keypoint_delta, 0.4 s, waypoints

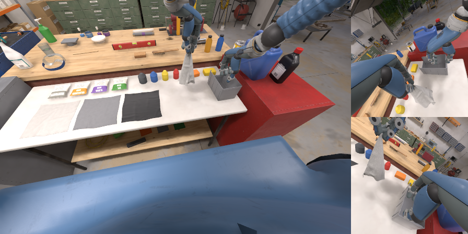R 327 462 657, 0 100 1, -19 -1 98, 49, tips 26 38 198, 37 112 200, 7 112 199, -22 113 194. L 76 316 702, -1 100 -1, -64 -1 -77, 0, tips 28 -69 195, 38 -92 200, 7 -85 197, -22 -84 193. Camera 1474, 0 81 58, 100 0 0

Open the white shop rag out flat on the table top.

R504499499502499496500500504t500500500i500500500m500501500r500501500 L505486508502500501501500501t502485494i499517494m500503499r500500500
